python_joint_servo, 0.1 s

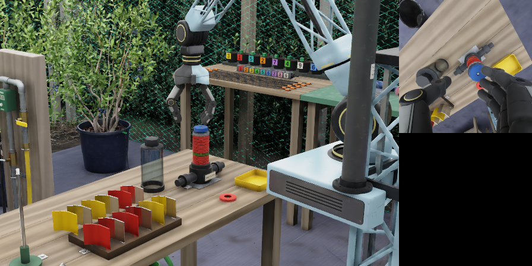R joints -24 26 -24 107 14 50 117, 677 49 238, 0 1 -100, -57 -82 0, 63, tips 0 -44 176, 30 42 178, 0 42 178, -30 41 178. Torso joints 513. Camera -770 1302 745, 72 -64 -28, -66 -75 0
arm.servo_j([-0.413, 0.458, -0.425, 1.871, 0.250, 0.866, 2.039])
arm.gripper.move(0.063)
arm.move_thumb(0.000, -0.044, 0.176)
arm.move_index(0.030, 0.042, 0.178)
arm.move_middle(0.000, 0.042, 0.178)
arm.move_ring(-0.030, 0.041, 0.178)
torso.move(0.513)

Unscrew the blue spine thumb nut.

arm.servo_j([-0.472, 0.463, -0.525, 1.886, 0.306, 0.871, 2.371])
arm.move_thumb(0.000, -0.044, 0.175)
arm.move_index(0.030, 0.041, 0.177)
arm.move_ring(-0.030, 0.041, 0.177)
